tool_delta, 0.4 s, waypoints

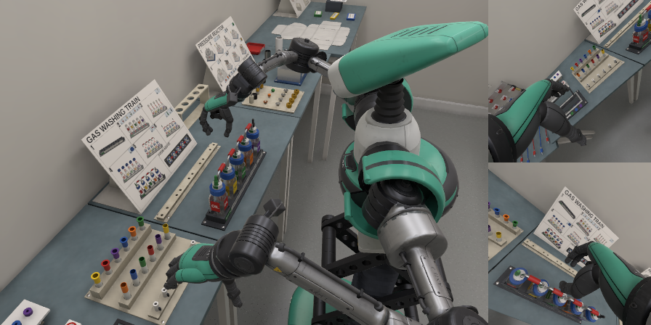R -89 636 965, 0 100 1, -94 0 34, 40, tips 15 19 124, 24 74 125, 6 74 125, -10 40 66, -21 39 59. L -74 610 415, 1 100 0, 86 -1 -50, 96, tips 15 12 123, 21 -106 124, 4 -106 125, -13 -107 122, -28 -104 102. Base. Camera 908, -1 62 79, 100 2 0

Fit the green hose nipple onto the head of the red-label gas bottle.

done
